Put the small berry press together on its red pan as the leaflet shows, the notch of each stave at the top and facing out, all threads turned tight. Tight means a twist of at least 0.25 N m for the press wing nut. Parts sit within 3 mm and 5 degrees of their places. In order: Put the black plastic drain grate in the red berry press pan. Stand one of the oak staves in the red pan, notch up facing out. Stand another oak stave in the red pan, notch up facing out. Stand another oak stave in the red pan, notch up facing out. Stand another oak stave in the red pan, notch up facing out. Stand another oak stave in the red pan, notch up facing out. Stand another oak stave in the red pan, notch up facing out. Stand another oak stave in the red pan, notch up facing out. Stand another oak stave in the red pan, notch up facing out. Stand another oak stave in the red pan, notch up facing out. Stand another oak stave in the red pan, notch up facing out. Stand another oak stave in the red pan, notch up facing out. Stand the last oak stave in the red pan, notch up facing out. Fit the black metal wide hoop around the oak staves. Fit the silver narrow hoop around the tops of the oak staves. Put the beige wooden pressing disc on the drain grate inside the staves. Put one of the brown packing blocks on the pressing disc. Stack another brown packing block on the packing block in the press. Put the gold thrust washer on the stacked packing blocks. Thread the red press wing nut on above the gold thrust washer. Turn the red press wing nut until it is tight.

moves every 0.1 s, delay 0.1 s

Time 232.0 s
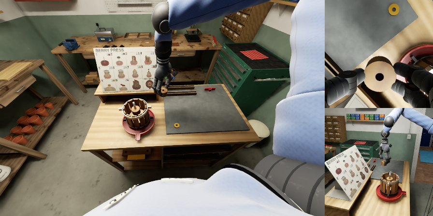C550 R492605376501600501436502423041t500468676i515532678m485530678e590482361 E490550

R441484467e450489507
R442484468e450491506
R443484468e450492503
R452489472e457496502
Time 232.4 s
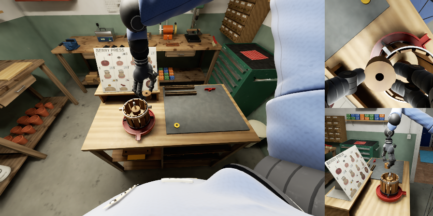C550 R471600364501600501436501423041t500468676i515532678m485530678e573477363 E490550

R466499481e470502504
R481504489499500501500e484506505
R493503495e496505503
hold
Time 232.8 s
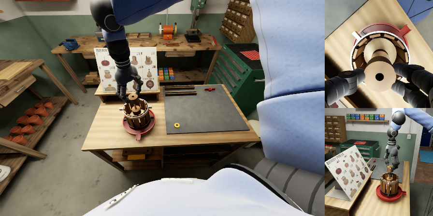C550 R456598356501600501436501423041t500468676i515532678m485530678e558476364 E490550

hold
hold
R498500499
R498503500
